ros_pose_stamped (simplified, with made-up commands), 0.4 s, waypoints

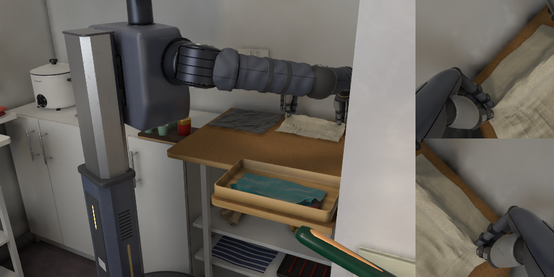R 731 -242 910, 3 -2 -100, 87 49 1, 0, tips 14 41 124, 21 52 126, 4 52 126, -13 47 121, -28 49 109. L 673 -58 913, 3 -3 -100, -99 -11 -3, 0, tips 13 -39 125, 21 -52 126, 4 -51 125, -12 -47 122, -27 -49 110. Base. Camera -556 -983 1421, 60 71 -37, 75 -66 -3
right_pose: {position: {x: 0.7314, y: -0.2417, z: 0.9096}, orientation: {x: 0.506, y: 0.863, z: -0.003, w: 0.018}}
right_gripper: {position: 0.0000}
right_thumb: {thumb_x: 0.0138, thumb_y: 0.0413, thumb_z: 0.1243}
right_index: {index_x: 0.0209, index_y: 0.0524, index_z: 0.1262}
right_middle: {middle_x: 0.0042, middle_y: 0.0521, middle_z: 0.1256}
right_ring: {ring_x: -0.0129, ring_y: 0.0469, ring_z: 0.1212}
right_little: {little_x: -0.0277, little_y: 0.0492, little_z: 0.1093}
left_pose: {position: {x: 0.6726, y: -0.0581, z: 0.9128}, orientation: {x: 0.744, y: -0.668, z: 0.019, w: 0.001}}
left_gripper: {position: 0.0000}
left_thumb: {thumb_x: 0.0135, thumb_y: -0.0391, thumb_z: 0.1252}
left_index: {index_x: 0.0212, index_y: -0.0519, index_z: 0.1258}
left_middle: {middle_x: 0.0043, middle_y: -0.0515, middle_z: 0.1252}
left_ring: {ring_x: -0.0122, ring_y: -0.0467, ring_z: 0.1217}
left_little: {little_x: -0.0273, little_y: -0.0491, little_z: 0.1095}
base: {forward: 0.0000, left: 0.0000, turn_left: 0.000}

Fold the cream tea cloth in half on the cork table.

right_pose: {position: {x: 0.7317, y: -0.2417, z: 0.9161}, orientation: {x: 0.506, y: 0.862, z: -0.003, w: 0.018}}
right_thumb: {thumb_x: 0.0171, thumb_y: 0.0591, thumb_z: 0.1176}
right_index: {index_x: 0.0197, index_y: 0.0393, index_z: 0.1212}
right_middle: {middle_x: 0.0046, middle_y: 0.0465, middle_z: 0.1230}
right_ring: {ring_x: -0.0129, ring_y: 0.0468, ring_z: 0.1212}
right_little: {little_x: -0.0277, little_y: 0.0491, little_z: 0.1093}
left_pose: {position: {x: 0.6716, y: -0.0583, z: 0.9201}, orientation: {x: 0.744, y: -0.668, z: 0.019, w: 0.001}}
left_gripper: {position: 0.0004}
left_thumb: {thumb_x: 0.0164, thumb_y: -0.0595, thumb_z: 0.1179}
left_index: {index_x: 0.0206, index_y: -0.0419, index_z: 0.1220}
left_middle: {middle_x: 0.0046, middle_y: -0.0464, middle_z: 0.1226}
left_little: {little_x: -0.0272, little_y: -0.0491, little_z: 0.1095}
